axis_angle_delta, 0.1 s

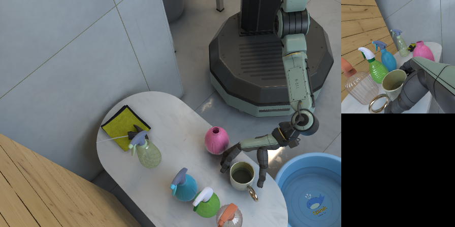R 699 -188 471, 74 -36 -57, -43 -90 1, 106, tips 20 -6 149, 27 120 150, 5 120 150, -16 117 146. Camera 1041 -250 1607, -45 -14 -88, -2 99 -15

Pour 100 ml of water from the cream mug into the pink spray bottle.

position: -0.1 0.1 0.1; gripper: 10.8; thumb: 0.0 -0.3 0.0; index: 0.0 0.1 0.0; middle: 0.0 0.2 0.0; ring: 0.0 0.4 0.0
